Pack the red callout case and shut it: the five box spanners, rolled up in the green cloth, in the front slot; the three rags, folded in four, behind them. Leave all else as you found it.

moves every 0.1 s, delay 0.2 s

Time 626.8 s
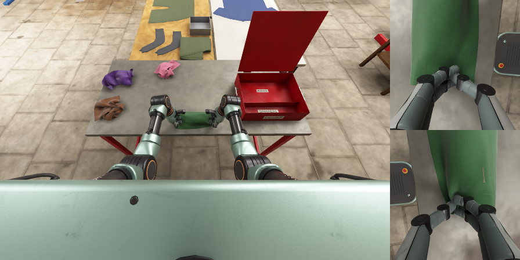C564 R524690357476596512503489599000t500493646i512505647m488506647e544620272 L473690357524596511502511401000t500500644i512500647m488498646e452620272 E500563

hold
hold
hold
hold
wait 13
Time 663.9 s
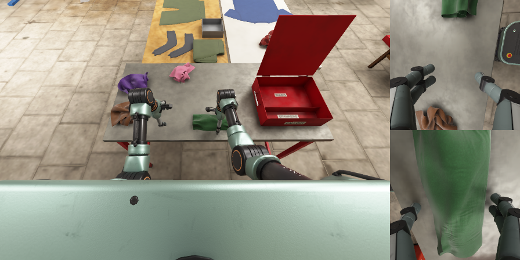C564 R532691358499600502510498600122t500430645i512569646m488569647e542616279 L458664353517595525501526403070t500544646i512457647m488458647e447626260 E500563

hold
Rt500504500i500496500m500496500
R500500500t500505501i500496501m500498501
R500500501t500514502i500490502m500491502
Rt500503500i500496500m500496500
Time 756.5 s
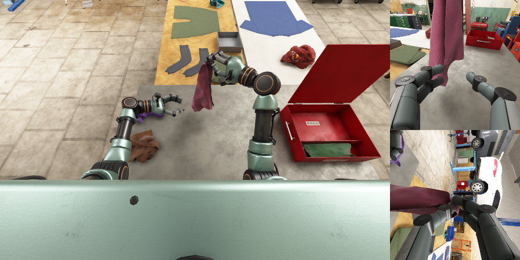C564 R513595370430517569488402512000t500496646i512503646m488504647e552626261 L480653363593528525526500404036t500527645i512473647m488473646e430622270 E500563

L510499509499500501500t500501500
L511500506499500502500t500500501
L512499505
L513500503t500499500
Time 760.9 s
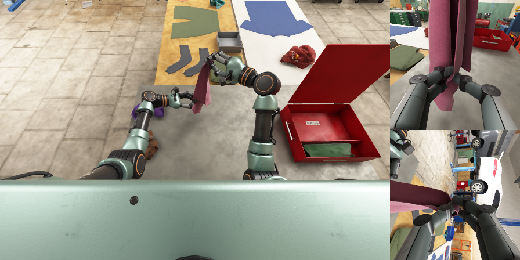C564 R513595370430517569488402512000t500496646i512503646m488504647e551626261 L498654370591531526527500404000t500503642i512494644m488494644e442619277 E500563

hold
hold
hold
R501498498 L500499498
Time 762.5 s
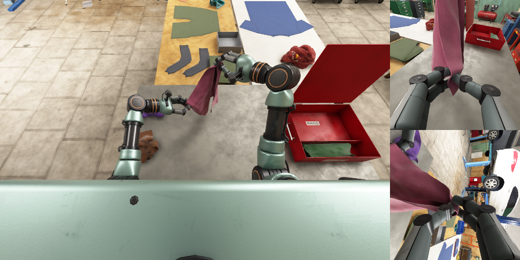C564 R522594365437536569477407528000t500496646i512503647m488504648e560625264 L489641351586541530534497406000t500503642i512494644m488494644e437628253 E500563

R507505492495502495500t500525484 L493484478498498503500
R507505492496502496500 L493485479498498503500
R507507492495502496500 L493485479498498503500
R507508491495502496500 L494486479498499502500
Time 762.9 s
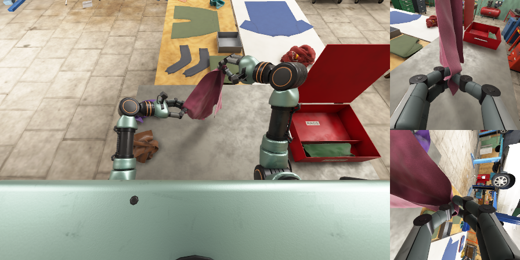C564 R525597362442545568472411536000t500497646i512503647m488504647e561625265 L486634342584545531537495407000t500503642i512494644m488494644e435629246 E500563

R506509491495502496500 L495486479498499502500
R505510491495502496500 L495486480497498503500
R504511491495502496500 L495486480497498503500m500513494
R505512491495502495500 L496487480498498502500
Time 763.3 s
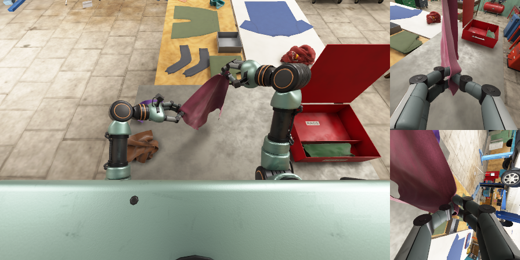C564 R528601359447554566468416543000t500497646i512504647m488504647e561625263 L483629333581550532539494408000t500503642i512494644m488494644e433629240 E500563

R505512490495502495500 L497487480498498502500
R504514489495502496500 L497486480498498503500i500514493
R503515490495502496500 L497487481498498503500
R503514490496502496500 L497488482498498503500
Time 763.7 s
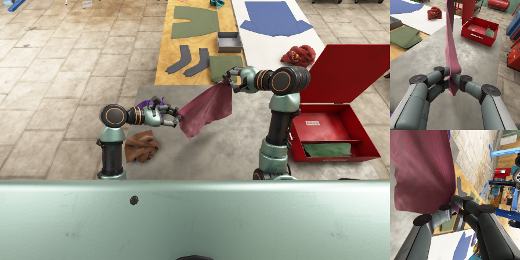C564 R531607355453562563464421550000t500497645i512504647m488504647e559626261 L481623325578554533543492410000t500503642i512494644m488494644e432629236 E500563

R503513491496502496500 L498488484498499502500i500515493
R502512492496501496500 L499489485498499502500t500485491
R502509494497501497500 L499492488m500514494
R502507496 L499494492499500501500t500484491
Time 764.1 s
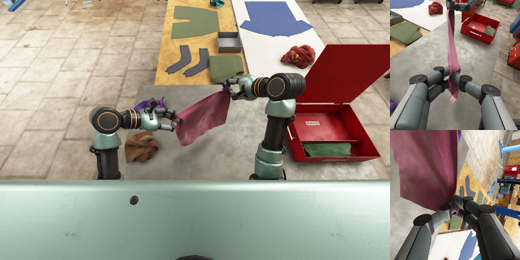C563 R531613351457568559461427556000t500497645i512504647m488504647e554627258 L480618318574558533546491412000t500503641i512493645m488494644e434629234 E500563

R502503498500501498500 L499497495i500517491
L499498497500500500500
R502499500500501499500 Lm500515493
hold
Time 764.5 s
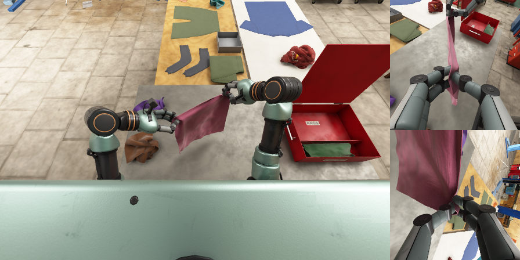C563 R531616349459571558460429558000t500497645i512504647m488504647e552627256 L480616316573560533547491412000t500502642i512492646m488494644e435629233 E500563

hold
hold
hold
hold
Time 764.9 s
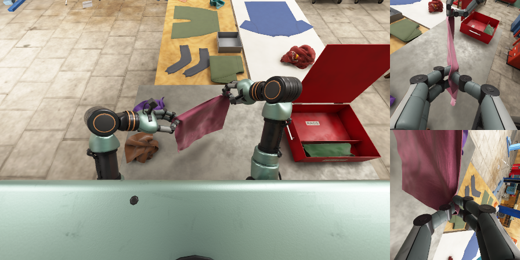C564 R531616349459571557460430559000t500497645i512504647m488504647e552627256 L480616316573560533547491412000t500502642i512492646m488494644e435629233 E500563

hold
hold
hold
hold
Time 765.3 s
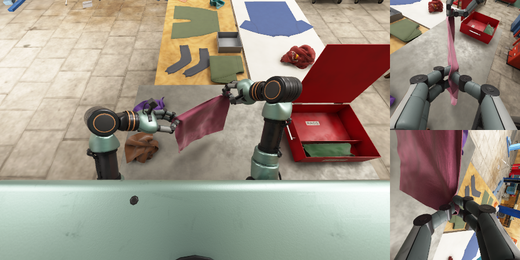C564 R531616349459571557460430559000t500497645i512504647m488504647e552627256 L480616316573560533547491412000t500502642i512492646m488494644e435629233 E500563

hold
hold
hold
hold
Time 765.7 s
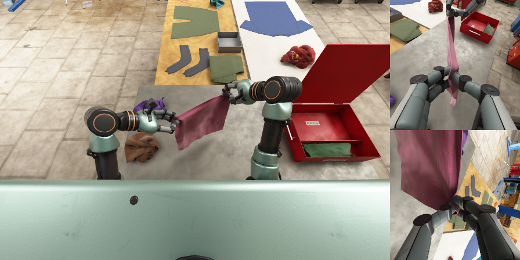C564 R531616349459571557460430559000t500497645i512504647m488504647e552627256 L480616316573560533547491412000t500502642i512492646m488494644e435629233 E500563

hold
hold
hold
hold
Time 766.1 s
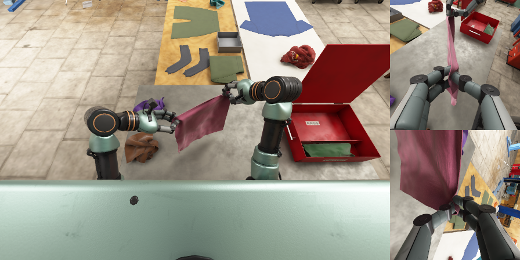C564 R531616349459571557460430559000t500497645i512504647m488504647e552627256 L480616316573560533547491412000t500502642i512492646m488494644e435629233 E500563

R501499501
R500499500 L500499499
R499499499 L501499500
L501499499
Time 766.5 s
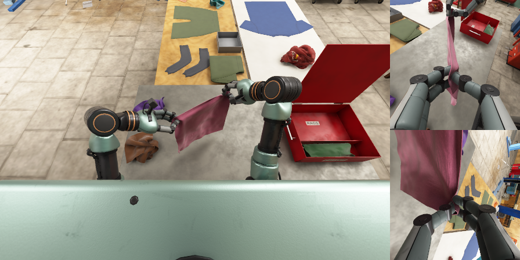C564 R531616349460571557460430559000t500497645i512504647m488504647e552627256 L480616316573560533547491412000t500502642i512492646m488494644e435629233 E500563

Lt500484490
hold
L500499499
hold
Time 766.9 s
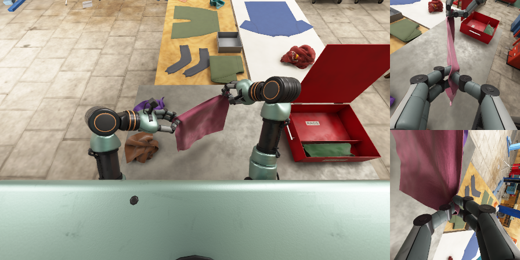C564 R531616349460571558460430559000t500497645i512504647m488504647e551627256 L481616316573560533547491412000t500502642i512492646m488494644e436629234 E500563

B500499501
B498493507
B494483518
B490470531
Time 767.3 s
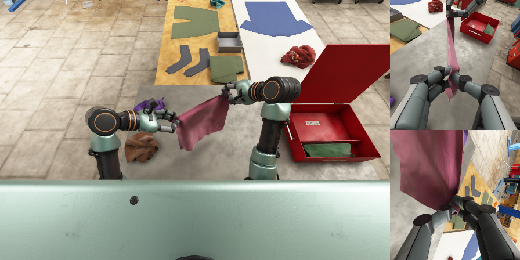C564 R531616349460571558460430559000t500497645i512504647m488504647e551627255 L481616316573560532547490412000t500502642i512492646m488494644e437629233 E500563

R506498497 B487459542
B484449551
B482443557
B481439561
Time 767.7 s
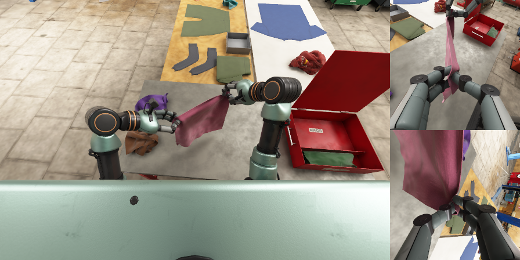C564 R531616349460571558460430559000t500497645i512504647m488504647e552627255 L481616316573560532547490412000t500502642i512492646m488494644e439629233 E500563

B482440561
B484444557
B485451551
B487458544
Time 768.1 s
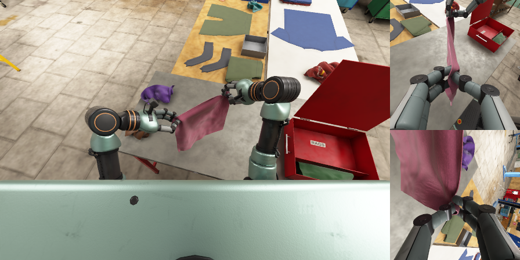C563 R530616349460571558460430559000t500497645i512503646m488504648e549627257 L481616316573560533547491412000t500502642i512492646m488494644e436630235 E500563

B490469532
B494481520
B497492509
B497493509
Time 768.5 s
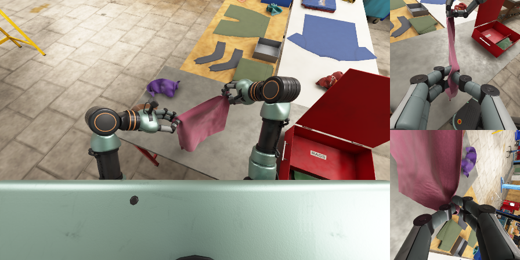C563 R530616349460571558460430559000t500497645i512503646m488504648e548627257 L480616316573560533547491412000t500502642i512492646m488494644e434629235 E500563

B493485519
B488473533
B483461545
R510498495 B479451555
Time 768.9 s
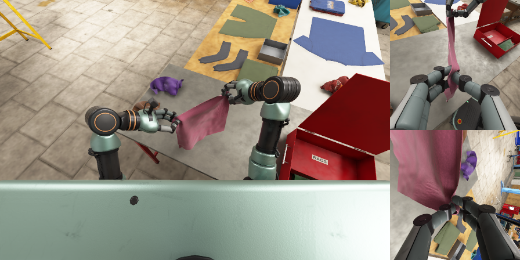C564 R532616348461572557459430559000t500497645i512503646m488504648e553627254 L482617315574559532547490412000t500502642i512492646m488494644e439629232 E500563

B477445563
B476442567
B476441568
B477441569
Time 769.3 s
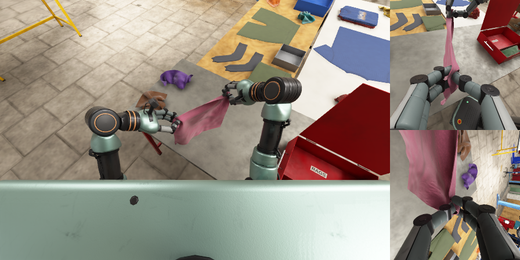C563 R531616349460571558460430559000t500497645i512502646m488504648e550627257 L481616316573560533547491412000t500502642i512492646m488495644e436630235 E500563

B479444566
B479447562
B481455553
B484464544
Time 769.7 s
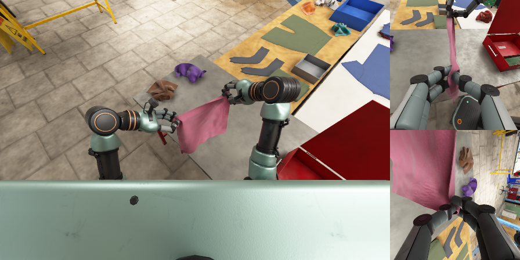C563 R531616349460571558460430559000t500497645i512501645m488504648e550627256 L481616316573560533547491412000t500502642i512493646m488495644e436629234 E500563

B489474532
B494486517
hold
hold
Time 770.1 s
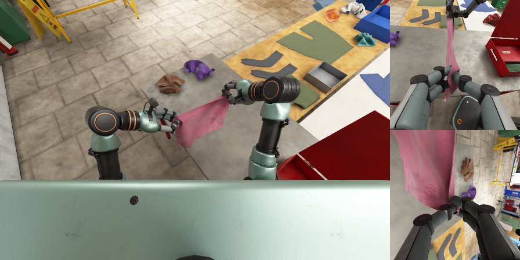C563 R530616349460571558460430559000t500497645i512501645m488504648e548627257 L480616317573560533547491412000t500502642i512493646m488495644e434630235 E500563

hold
hold
hold
hold
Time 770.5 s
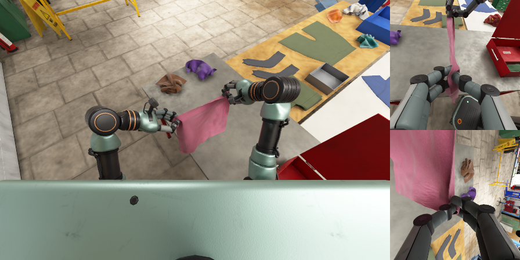C564 R531616349460571558460430559000t500497645i512501645m488504648e551627255 L481617316573560532547490412000t500502642i512493646m488495644e437629233 E500563

hold
hold
hold
hold
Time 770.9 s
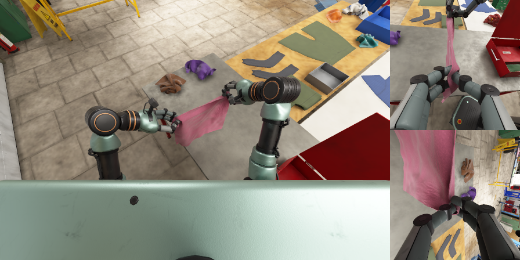C563 R531616349460571558460430559000t500497645i512501645m488504648e550627256 L481616316573560533547491412000t500502642i512493646m488495644e436629234 E500563

R500499498500500500500
hold
hold
hold
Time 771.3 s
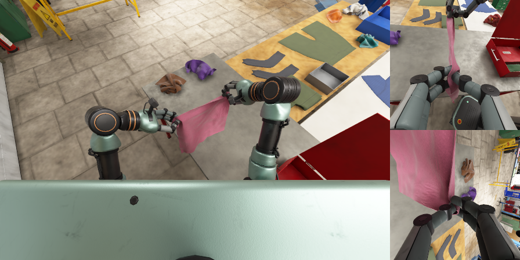C564 R531616349460571557460430559000t500497645i512501645m488504648e550627256 L481616316573560533547491412000t500502642i512493646m488495644e436629234 E500563

hold
hold
hold
hold
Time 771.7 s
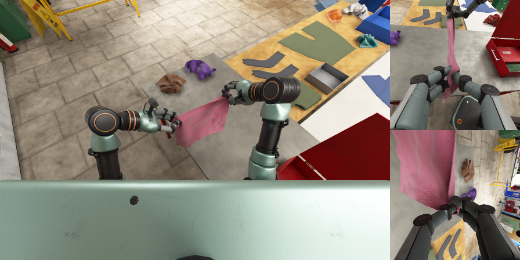C564 R531616349460572557460430559000t500497645i512501645m488504648e550627256 L481616316573560533547491412000t500502642i512493646m488495644e436629234 E500563

hold
hold
hold
hold
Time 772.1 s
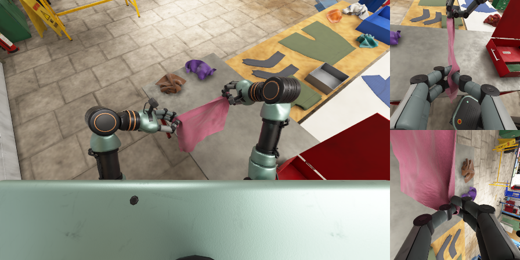C564 R531616349460571557460430559000t500497645i512501645m488504648e550627256 L481616316573560533547491412000t500502642i512493646m488495644e436629234 E500563

hold
hold
hold
hold
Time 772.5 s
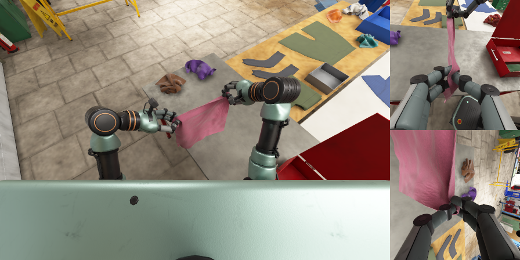C564 R531616349460572557460430559000t500497645i512501645m488504648e550627256 L481616316573560533547491412000t500502642i512493646m488495644e436629234 E500563

hold
hold
hold
hold
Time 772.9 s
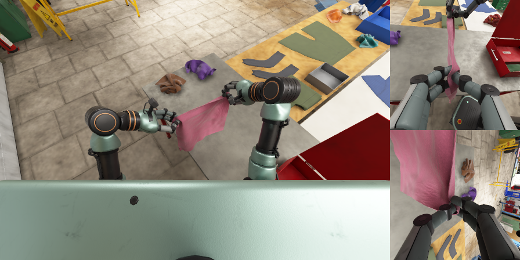C564 R531616349460572557460430559000t500497645i512501645m488504648e550627256 L481616316573560533547491412000t500502642i512493646m488495644e436629234 E500563

hold
hold
hold
hold
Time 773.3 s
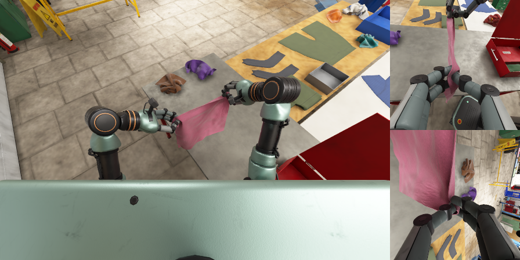C564 R531616349460572557460430559000t500497645i512501645m488504648e550627256 L481616316573560533547491412000t500502642i512493646m488495644e436629234 E500563

hold
hold
hold
hold
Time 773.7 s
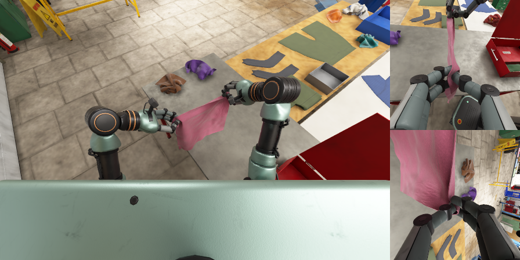C564 R531616349460572557460430559000t500497645i512501645m488504648e550627256 L481616316573560533547491412000t500502642i512493646m488495644e436629234 E500563

hold
hold
hold
hold
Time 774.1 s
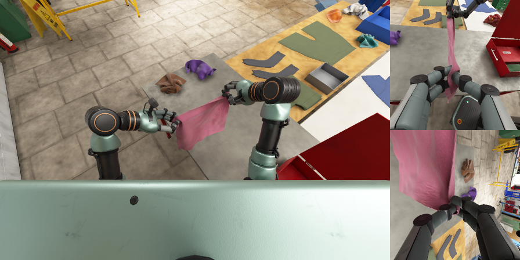C564 R531616349460572557460430559000t500497645i512501645m488504648e550627256 L481616316573560533547491412000t500502642i512493646m488495644e436629234 E500563

hold
hold
hold
hold
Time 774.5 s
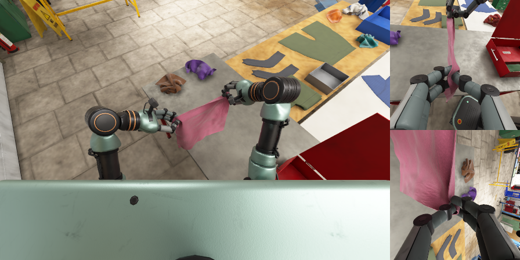C564 R531616349460572557460430559000t500497645i512501645m488504648e550627256 L481616316573560533547491412000t500502642i512493646m488495644e436629234 E500563

hold
R501501501 L500501499501499500500
R501503501 L501504500501498501500
R501506502 L501507501501498502500
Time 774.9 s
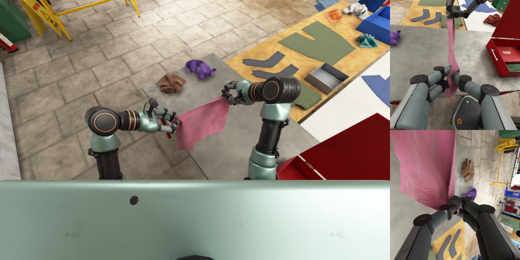C564 R531617349460571557460430559000t500497645i512501645m488504648e550627255 L481617316573560533547491412000t500502642i512493646m488495644e437629233 E500563

R501509503 L501509501501498503500
R501511504 L500510502502497503500
R500511504 L499511503502497502500
R498512505 L498512504502497502500
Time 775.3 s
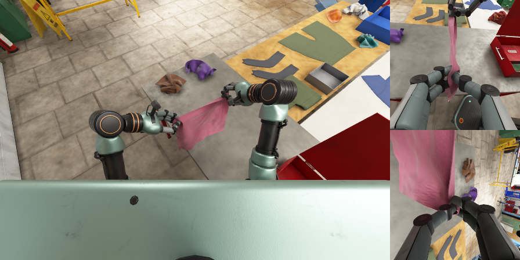C564 R531621350460571557460430559000t500497645i512501645m488504648e551628254 L481621317569562537551494414000t500502642i512493646m488495644e445629230 E500563

R497513506501500500500 L497513505501496503500
R497513507 L497514505501496503500i500517491
R497513507501499500500 L497514505502497502500
R497514508 L496514506502498502500
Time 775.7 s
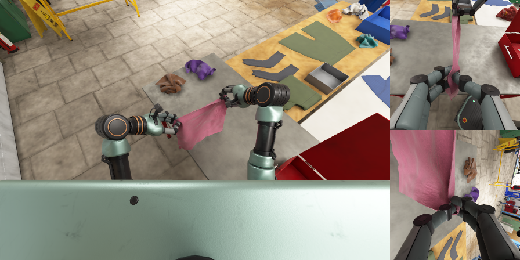C563 R530626353460571558460430559000t500497645i512501645m488504648e550628252 L480626320565564541555497417000t500502642i512493646m488495644e450628227 E500563

R495515509501499500500 L495515507501499502500
R493515511501498500500 L492517510500499502500
R491517514501498500500 L490518513
R489518516500498500500 L488518516500500501500
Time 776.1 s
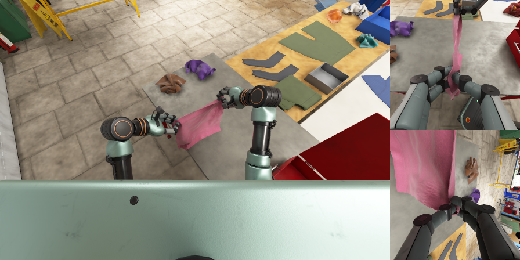C563 R527633357458571557459429558000t500497645i512501645m488504648e548628253 L478633323562565543557500418000t500502642i512493646m488495644e446628226 E500563

R488518517500497500500 L487519517
R487518519501497501500 L486520518500500501500
R487519519501496501500 L485519518
R488518519501496502500 L485518518
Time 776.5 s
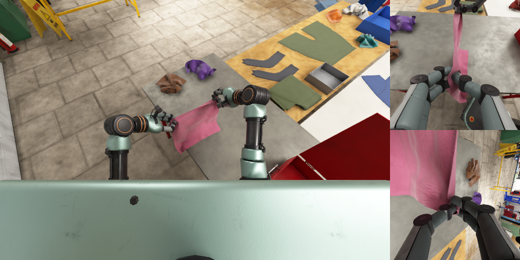C564 R522642364456571555457429556000t500497645i512501645m488504648e546626257 L473642331562566543557500418000t500502642i512493646m488495644e435629230 E500563

R488518519500496502500 L486519518500500501500
R489518518500497502500 L487519517
R490518517501497502500 L488519517499500501500
R490517516500497501500i500483491 L488518516
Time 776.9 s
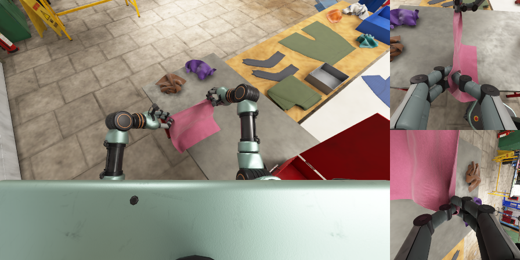C564 R517650372451570552456428554000t500497645i512501645m488504648e546624263 L467650339561567542557500418000t500502642i512493646m488495644e427629236 E500563

R490518516499497500500 L488518516500499501500
R489517516500498499500 L487518516500499502500
R489517516 L488518516499500502500
R489517515501500499500 L488518516
